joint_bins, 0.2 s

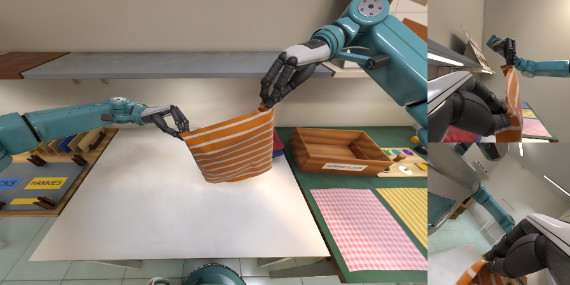R joints 95 41 -60 81 144 -90 -61, 446 -127 1173, -19 43 -88, -36 81 47, 0, tips 13 40 125, 22 50 126, 4 47 123. L joints 95 43 -102 79 1 67 121, 464 90 1054, -59 -64 -49, -41 76 -51, 0, tips 15 -43 124, 22 -50 126, 5 -48 125. Torso joints 281. Base. Head 0 46. Camera 159 0 1337, 70 0 -72, 0 -100 0

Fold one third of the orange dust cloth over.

123 139 130 139 126 139 134 1 128 128 128 128 128 128 128 128 128 136 126 132 125 121 140 122 0 128 128 128 128 128 128 128 128 128 128 128 128 128 128 128
